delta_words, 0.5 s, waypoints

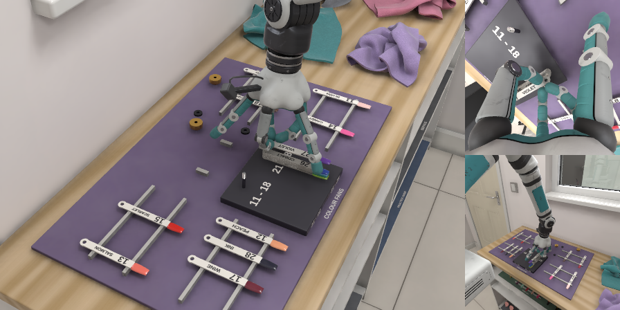R 75 657 763, -8 98 -17, 47 19 86, 10, tips 0 -13 133, 100 -32 140, 7 10 132, -8 12 130, -98 -32 141. Base. Camera 713, 0 67 74, 100 -1 0

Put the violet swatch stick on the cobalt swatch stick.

R down 2 close 10t500503498i504499497m501499500r501497499l500500500
